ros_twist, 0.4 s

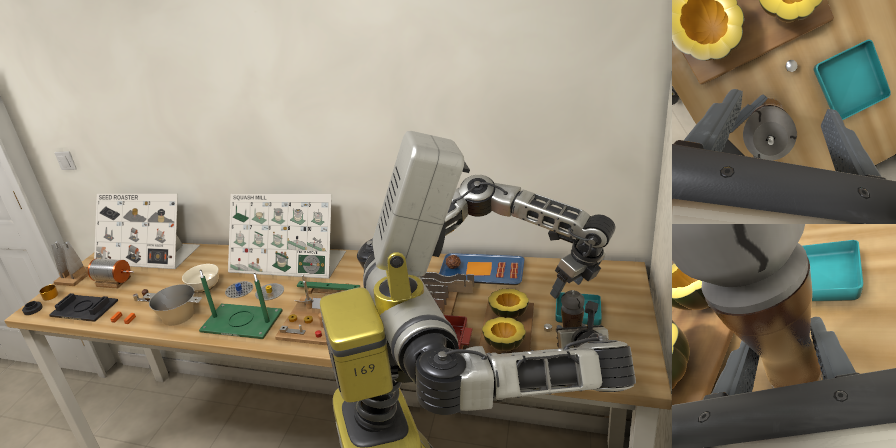R 512 136 70, 24 87 -42, 97 -26 0, 47. L 508 157 195, -13 37 -92, 93 36 1, 76. Base. Camera -162 -960 1080, 9 89 -45, 97 -18 -16

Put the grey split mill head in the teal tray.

right_twist: {linear: {x: 0.000, y: 0.000, z: 0.000}, angular: {x: 0.00, y: 0.00, z: 0.00}}
right_gripper: {position: 0.037}
left_twist: {linear: {x: 0.006, y: -0.047, z: -0.066}, angular: {x: 0.13, y: 0.06, z: -0.10}}
left_gripper: {position: 0.075}
cmd_vel: {linear: {x: 0.000, y: 0.000}, angular: {z: 0.000}}
